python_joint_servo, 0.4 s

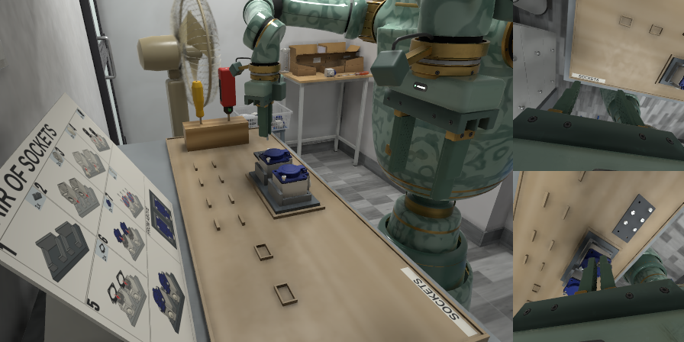R joints 107 25 -102 103 -113 96 -90, 460 -81 972, 0 0 -100, -69 -73 1, 8. L joints 103 72 -82 118 142 -125 91, 409 340 1051, 0 -1 -100, 1 -100 1, 62. Torso joints 309. Base. Camera 699 623 1236, -26 -86 -44, -95 30 -2
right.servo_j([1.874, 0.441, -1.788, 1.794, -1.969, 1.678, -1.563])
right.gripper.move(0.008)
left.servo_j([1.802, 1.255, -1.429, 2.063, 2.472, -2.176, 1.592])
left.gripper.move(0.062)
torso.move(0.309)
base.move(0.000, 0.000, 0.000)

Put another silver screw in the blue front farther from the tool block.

right.servo_j([1.838, 0.172, -1.766, 1.544, -1.953, 1.675, -1.540])
right.gripper.move(0.000)
